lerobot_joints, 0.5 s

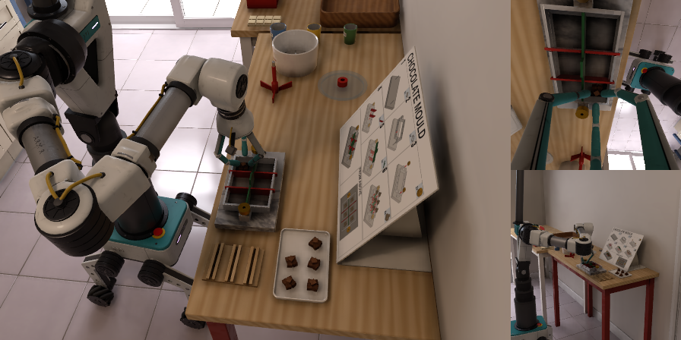R joints 86 50 -76 131 93 -87 -81, 471 -87 49, -4 22 -98, -94 32 10, 24, tips 0 -19 199, 15 9 199, -16 9 199. Torso joints 278. Base. Camera 765 -806 847, -24 64 -74, 96 26 -8
{"j1.pos": 85.7, "j2.pos": 49.7, "j3.pos": -76.3, "j4.pos": 130.5, "j5.pos": 93.0, "j6.pos": -87.1, "j7.pos": -80.5, "grip.pos": 14, "thumb_x.pos": 0.0, "thumb_y.pos": -18.8, "thumb_z.pos": 199.4, "index_x.pos": 15.3, "index_y.pos": 9.2, "index_z.pos": 199.2, "middle_x.pos": -15.6, "middle_y.pos": 8.9, "middle_z.pos": 199.0, "t1.pos": 277.7, "forward.pos": 0.0, "left.pos": 0.0, "turn_left.pos": 0.0}

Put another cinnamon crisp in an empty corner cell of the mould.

{"j1.pos": 88.1, "j2.pos": 53.1, "j3.pos": -72.8, "j4.pos": 122.4, "j5.pos": 98.9, "j6.pos": -91.3, "j7.pos": -94.3, "grip.pos": 17, "thumb_x.pos": 0.0, "thumb_y.pos": -20.4, "thumb_z.pos": 199.4, "index_x.pos": 18.6, "index_y.pos": 11.5, "index_z.pos": 199.8, "middle_x.pos": -18.0, "middle_y.pos": 10.6, "middle_z.pos": 199.6, "t1.pos": 277.7, "forward.pos": 0.1, "left.pos": -0.2, "turn_left.pos": 0.0}
